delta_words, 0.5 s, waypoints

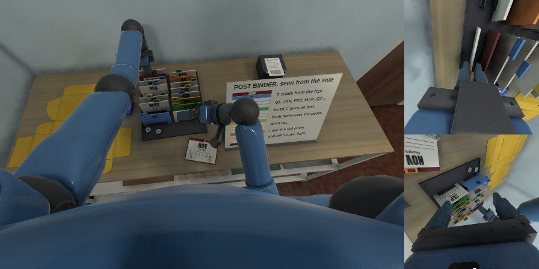R -35 569 320, -66 69 31, -75 -61 -26, 94. L -258 685 637, -1 100 5, 15 5 -99, 16. Base. Head 0 66. Camera 775, 0 91 41, 100 0 0

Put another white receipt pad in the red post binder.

R right 0 L down 1 near 1 close 16 B500500500
